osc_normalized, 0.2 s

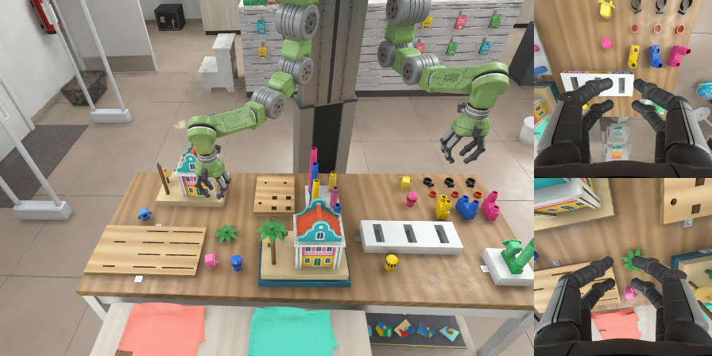R 377 -561 178, -1 0 -100, 40 91 0, 25, tips 19 -20 147, 18 20 147, -18 20 146, -18 -20 147. L 529 201 298, 1 0 -100, 26 96 0, 28, tips 18 22 146, 18 -22 146, -18 -22 147, -18 22 146. Base. Camera 1221 -516 986, -73 12 -68, 20 98 -4

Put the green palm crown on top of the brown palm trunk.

[0.226, 0.026, -0.233, 0.011, -0.002, -0.028, 0.60, 0.000, 0.000, 0.000, 0.000, 0.000, 0.000, 0.000, 0.000, 0.000, 0.000, 0.000, 0.000, 0.000, 0.000, 0.000, 0.000, 0.000, 0.000, 0.56, 0.000, 0.000, 0.000, 0.000, 0.000, 0.000, 0.000, 0.000, 0.000, 0.000, 0.000, 0.000, 0.000, 0.000, 0.000]
